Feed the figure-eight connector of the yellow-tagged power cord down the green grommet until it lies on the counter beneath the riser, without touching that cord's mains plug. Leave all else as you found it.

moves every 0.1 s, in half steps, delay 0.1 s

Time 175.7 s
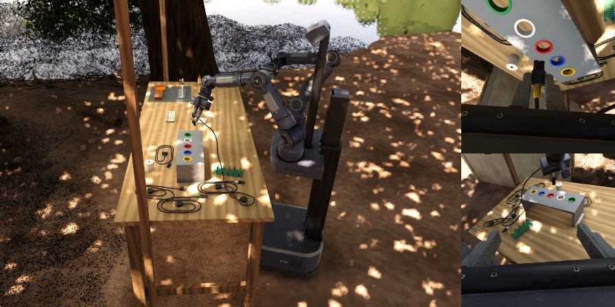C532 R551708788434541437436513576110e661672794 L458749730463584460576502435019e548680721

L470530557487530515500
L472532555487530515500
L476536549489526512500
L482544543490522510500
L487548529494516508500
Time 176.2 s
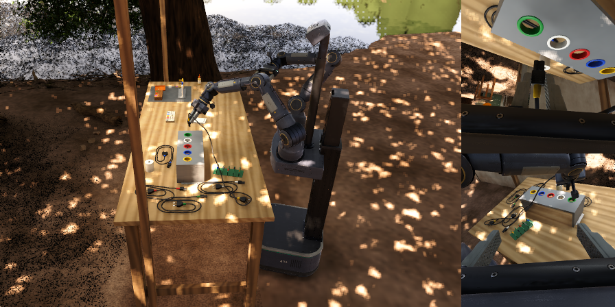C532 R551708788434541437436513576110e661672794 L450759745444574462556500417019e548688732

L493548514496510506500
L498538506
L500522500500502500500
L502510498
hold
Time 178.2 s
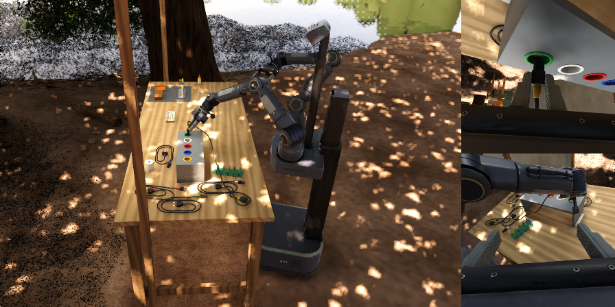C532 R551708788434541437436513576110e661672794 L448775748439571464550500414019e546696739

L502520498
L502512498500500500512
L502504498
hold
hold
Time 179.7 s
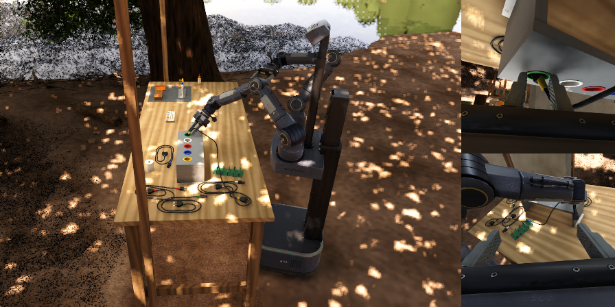C532 R551709788434541437436513576110e661672794 L452779751438570465549500413036e549698742

L534496547
L524496539
L515498525
L509498512
L504498502
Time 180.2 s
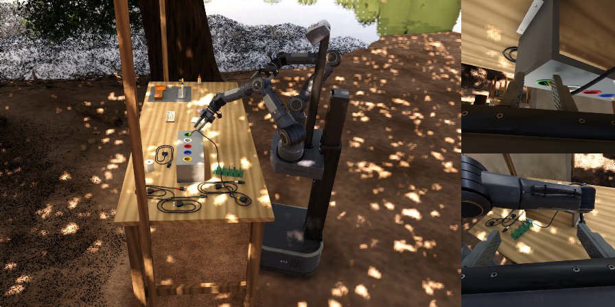C532 R551709788434541437436513576110e661672794 L459779761439570464550500413039e553699746

hold
hold
L510498496498502500500
L520496495494506500500
L538492494490510500500
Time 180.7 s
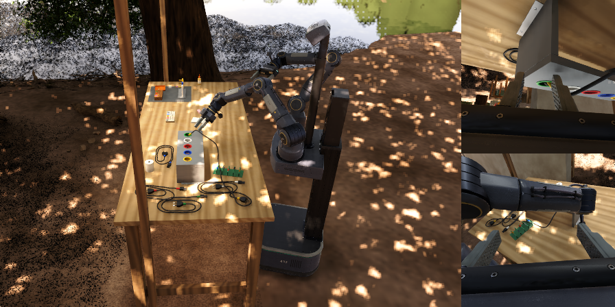C532 R551709788434541437436513576110e661672794 L461779762438570464549499413039e554699746

L554490490486514503500
L570490489480520503500
L580492487478522503497
L579494479476524503500
L575500469476522501500
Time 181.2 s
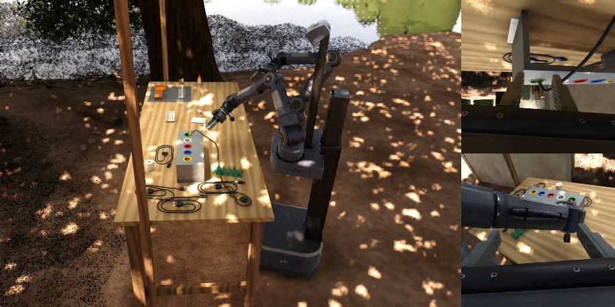C532 R551709788434541437436513576110e661672794 L477777759431563465533485407039e570692749

L566508457476522501500
L558516449478522501500
L548520446482518501500
L538520450484514503500
L524514463488510503500
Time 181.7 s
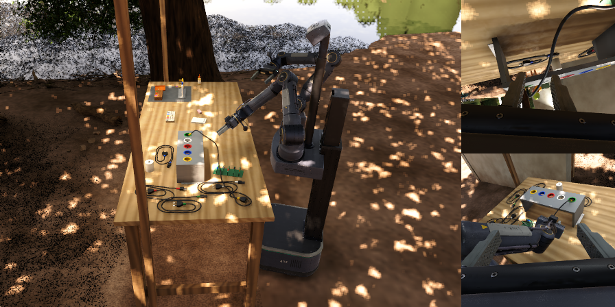C532 R551708788434541437436513576110e661672794 L493780748423555467515466407036e589691752

L515508475492506500500
L507504488
L504502496500502500497
hold
L500498498
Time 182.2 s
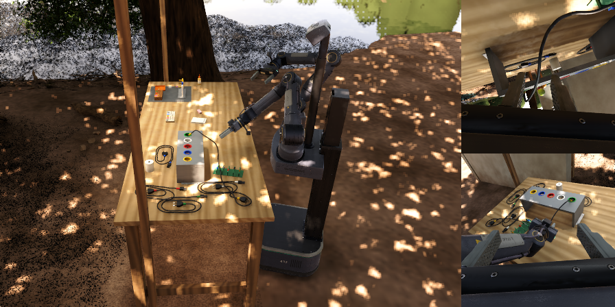C532 R551708788434541437436513576110e661672794 L496782744421553469511461408036e596695755

hold
hold
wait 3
L500502498
hold
hold
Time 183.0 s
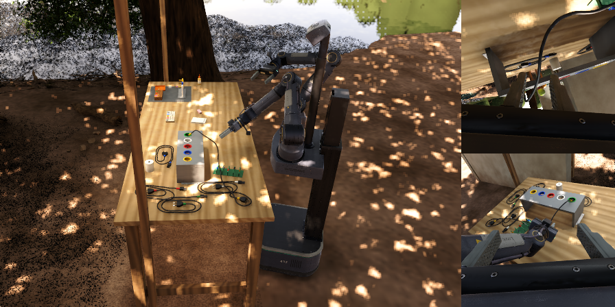C532 R552708788434541437436513576110e661672794 L496783744421553469511462408033e596695755

hold
L494504496
L484510491500500500497
L471518485
L461526482
L459528480
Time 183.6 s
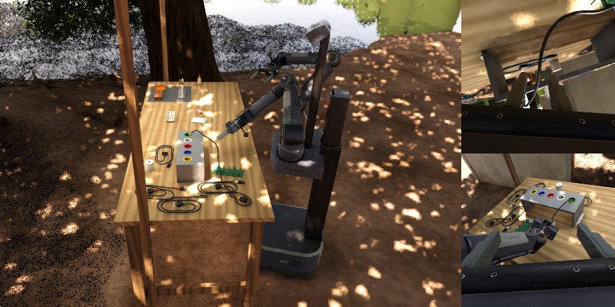C532 R552708788434541437436513576110e661672794 L491786742421553468511462408030e593698757

L461526482500500500500
L473518487
L484510491
L494504494
L498500496
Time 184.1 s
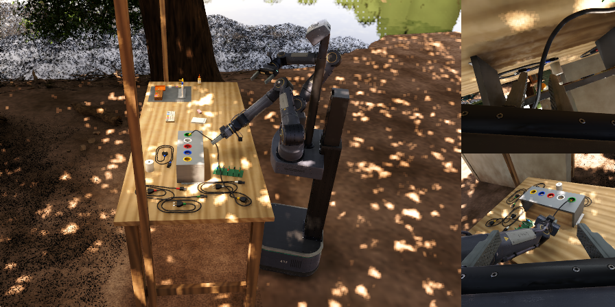C532 R551708788434541437436513576110e661672794 L484791738421553468511461408030e587706761

hold
L502498498500500500470
hold
hold
hold
hold
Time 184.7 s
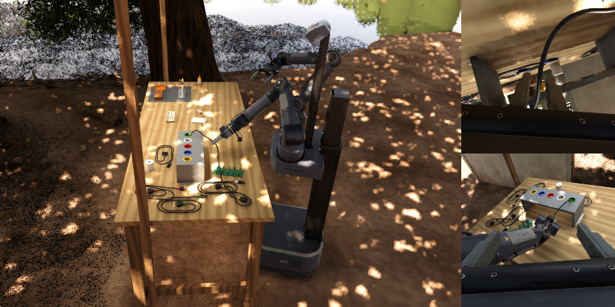C532 R551708788434541437436513576110e661672794 L484791738421553468511461408014e586706761

hold
hold
hold
L500492498498502498500
L498482500494504494500
L496466500488506491500
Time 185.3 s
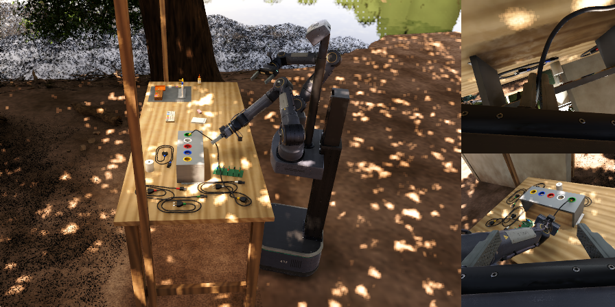C532 R551708788434541437436513576110e661672794 L483790738422554468510460409005e586705761

L494454500483510487500
L492442498481512483500
L490438498477514481500
L486444497475514481500
L484458495475514481500
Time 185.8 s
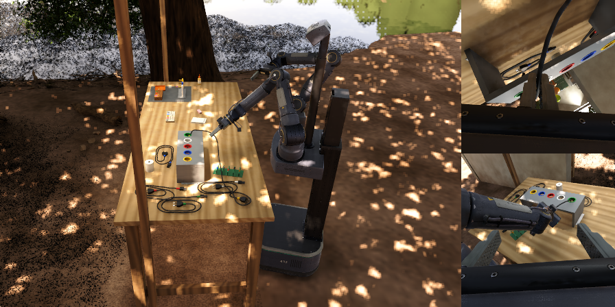C532 R551708788434541437436513576110e661672794 L481776739427559466493444417005e577686746

L482468493475514479500
L480478491475514479500
R498506494 L478484491475516479500
R489518488500500502500 L478488491477516481500
R479534481500502504500 L478486491477514481500
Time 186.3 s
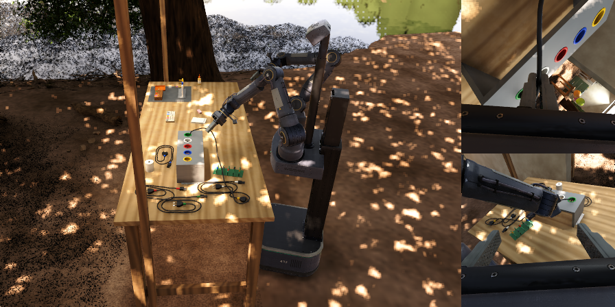C532 R551710788434541437436513576110e661672794 L476770737434565461470430435005e566678734

R471550475500502504500 L478486489475514481500
R463562470500502506500 L478486489475516479500
R455572466500504508500 L478488489475516479500
R452578464500504508500 L476492491475514479500
R454578464500504508500 L474498491475514481500
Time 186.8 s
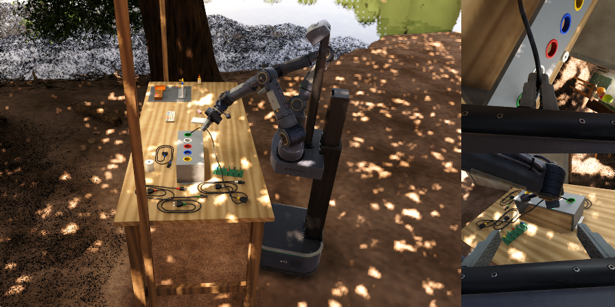C532 R541726780430537438437510577110e651668802 L469767735441567455448426457005e557679728

R454578464500504508500 L472502491475516481500
R452580464502504506500 L472506489475516481500
R452580464502504506500 L472510489475514481500
R452578464500504508500 L470510489475514481500
R453576466500506508500 L470508491475514479500
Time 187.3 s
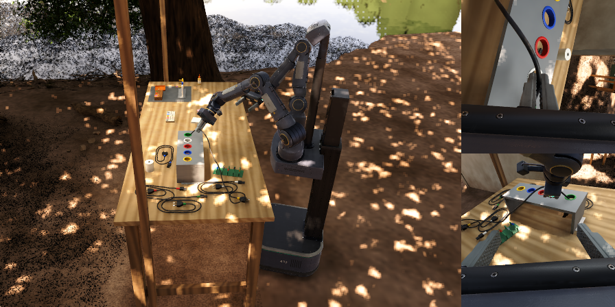C532 R528747771427533440439506579110e618662812 L461768732447566447430430483005e547685728

R453578466500506508500 L472508491475514479500
R452578464500504508500 L476506491479514483500
R454576464500504508500 L478504493481512487500
R459568468500504508500 L484504495486508491500
R467556473500502506500 L492502494492504494500
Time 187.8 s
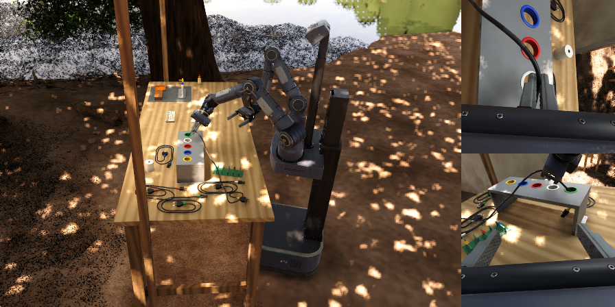C532 R515769762422528444442502581110e573674811 L453771731452563439419442505005e540693729

R479536481500502504500 L498498496
R488520489
R496510494 L502498498500500500500
R500502498
hold
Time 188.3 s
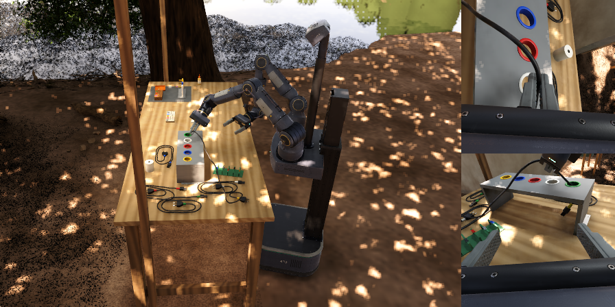C532 R510776758421526445443500582110e558685808 L453771730452563439418444507005e538695729

hold
L502498500
hold
R502498498
hold
L502498498
R502498498
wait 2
L500500502
L498504506
L497510512
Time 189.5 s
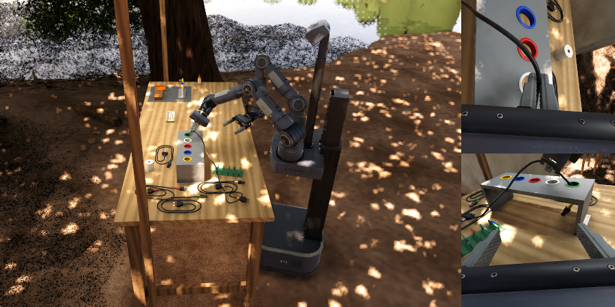C532 R510776758421526445443500582110e558685808 L452771730452563439418444507005e538695729

L493514520
L491518526
L489520528
L491520526
L493516524500502500500
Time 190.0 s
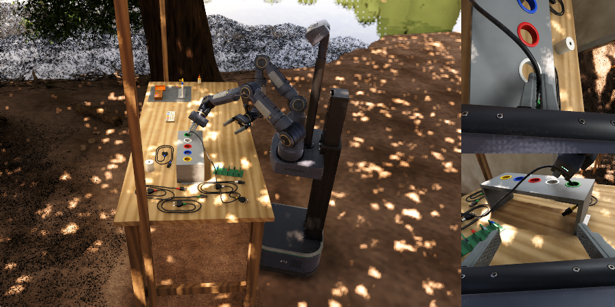C532 R510776758421526445443500582110e558684808 L450775736452563438418444507005e536702733

R502498498500500502500 L495510516
L496504508
L500502502
hold
L502498500
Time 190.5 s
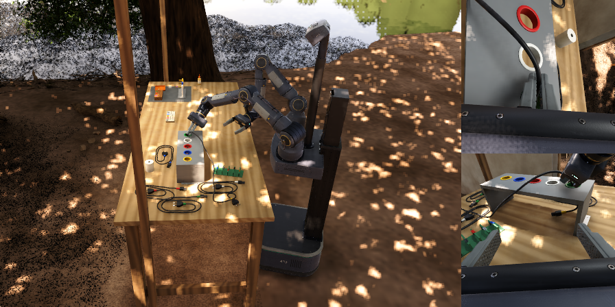C532 R510776758421526445443500582110e558685808 L448778740452563439418444507005e534707735

hold
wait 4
L502498498500500500525
hold
L500496498
hold
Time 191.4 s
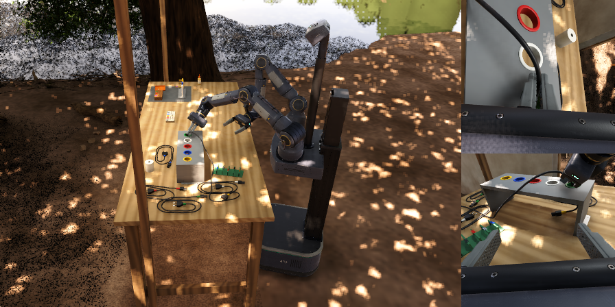C532 R510776758421526445443500582110e558685808 L448778741452563439417444508005e534707735

L502498498
hold
hold
hold
L506496500500500500531
L510488506
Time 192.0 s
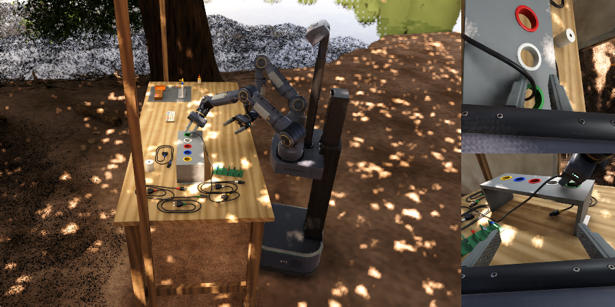C532 R510776758421526445443500582110e558685808 L448778741451562439418444508029e534707735

L512476511502500500540
L517468517502498500540
L519468519500498500540
L517472517500500500540
L521462521500500500540
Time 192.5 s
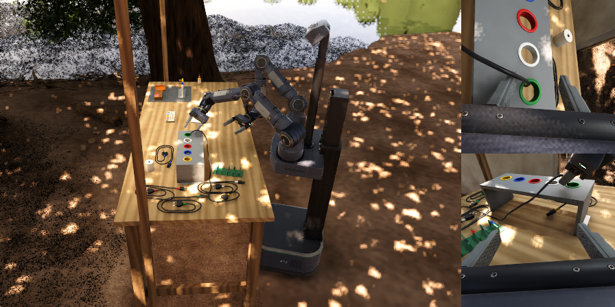C532 R510776758421526445443500582110e558685808 L451772744452563439418444507067e537705736

L529448531500500498528
L536436539
L536432541
L530444535
L521460523
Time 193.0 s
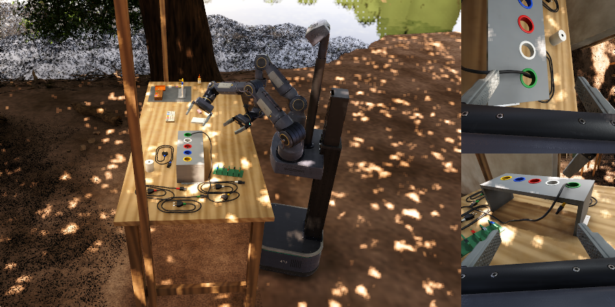C532 R510776758421526445443500582110e558685808 L459758754452563439417444507109e542700738

L514476511
hold
L502498498
hold
L502498498
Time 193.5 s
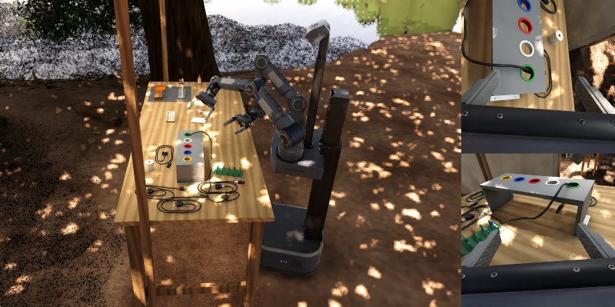C532 R510776758421526445443500582110e558685808 L461752758452563439417444507109e544699739

R506502498 L504498498502498502500
R510508498 L506502496504498504500
R518520499 L508506496508494508493
R528532499 L512508495514488511500
R534540499 L516512493521486515486
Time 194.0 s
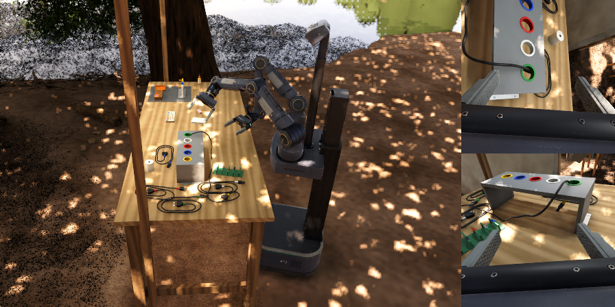C532 R512778758421526445443500582110e556687808 L462753757452564440419442503109e545698739

R536542496502500500500 L520514491525484517500
R530536497 L520516491525482519493
R520524497 L520516493525480519500
R512512499 L520516495527482517493
L520516493527482519500
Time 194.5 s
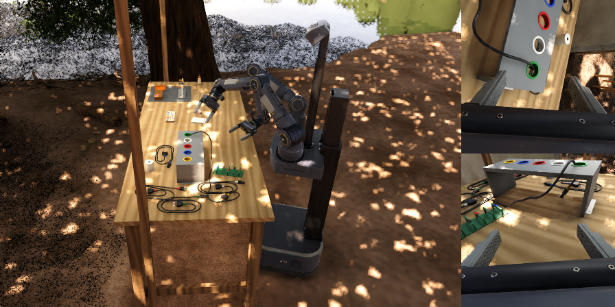C532 R519788758421526445443499582110e547699809 L467757756450568446431431478088e549691736

R502500498 L520516491525482519493
L522516493525480519500
L520516493527482517493
L520514493527482517500
L520514491525482519494
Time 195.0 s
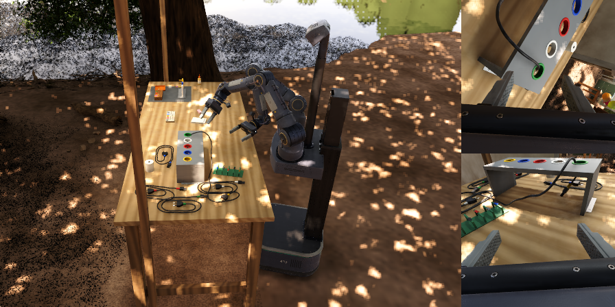C532 R520789758421526445443500582110e546700809 L472762755446571454450429450067e555685734

L520514493525482519500
L520516493525482519493
L518516493527480519500
L518514493527482519493
L520514491525482519500
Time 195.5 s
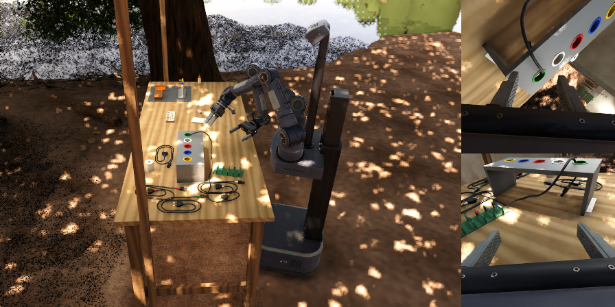C532 R520789758421526445443500582110e546700809 L476767753441571461473437427054e561681735

L520514491525482519493
L520514493527482519500
L518514493525482517494
L516512493521484515500
L512508493516488511500
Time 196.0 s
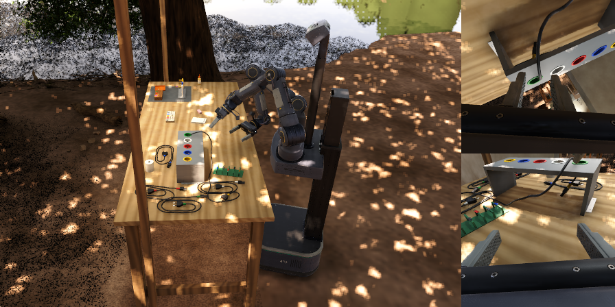C532 R520789758421526445443500582110e546700809 L481771752435568467497454411034e570680738

L510504496512492507500
L506502498506494504500
L502500498502498502500
hold
hold
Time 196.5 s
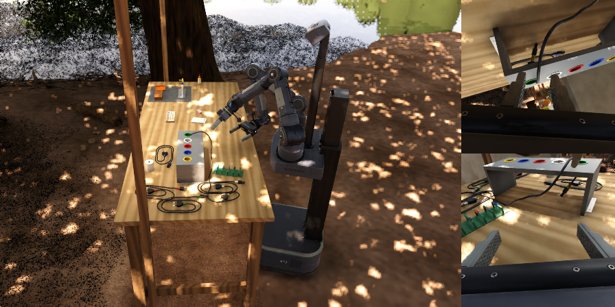C532 R520789758421526445443500582110e546700809 L483772751432567469506463407034e574681741

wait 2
L498506494500500500497
L492512492500500500496
L481522487
L473530485
L471532483
